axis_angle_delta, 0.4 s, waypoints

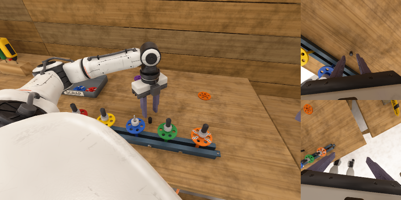R 504 -70 293, 0 0 -100, 0 -100 0, 128. L 396 377 74, -1 -1 -100, 99 -12 -1, 44. Base. Head 49 42. Camera 125 63 515, 49 56 -67, 75 -66 0

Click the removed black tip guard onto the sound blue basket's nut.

right position: 0.0 0.0 0.0
left position: 0.2 0.1 -5.8; rotation: 0.06 -0.05 1.00 6.0
base: 0.0 0.0 0.0
